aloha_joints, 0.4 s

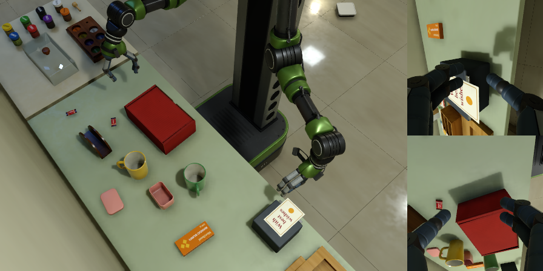R joints -4 -5 110 1 -66 -159, 496 -151 152, 0 25 -97, -98 19 5, 69, tips 0 -44 146, 12 43 147, -12 43 147. L joints 68 3 89 6 -91 -77, 343 575 91, 71 -12 -70, -69 11 -72, 32, tips 0 25 145, 12 -24 147, -12 -24 147. Torso joints 734. Base. Camera 843 796 1283, -31 -41 -86, -77 64 -3
[1.181, 0.056, 1.550, 0.101, -1.587, -1.338, 0.25, 0.000, 0.025, 0.145, 0.012, -0.024, 0.147, -0.012, -0.024, 0.147, -0.078, -0.084, 1.919, 0.020, -1.149, -2.780, 0.55, 0.000, -0.044, 0.146, 0.012, 0.043, 0.147, -0.012, 0.043, 0.147, 0.734, 0.000, 0.000, 0.000]

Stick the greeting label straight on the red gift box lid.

[1.273, 0.131, 1.428, 0.132, -1.518, -1.263, 0.25, 0.000, 0.025, 0.145, 0.012, -0.024, 0.146, -0.012, -0.024, 0.147, -0.078, -0.084, 1.918, 0.019, -1.149, -2.780, 0.55, 0.000, -0.044, 0.145, 0.012, 0.043, 0.147, -0.012, 0.043, 0.147, 0.734, 0.000, 0.000, 0.000]
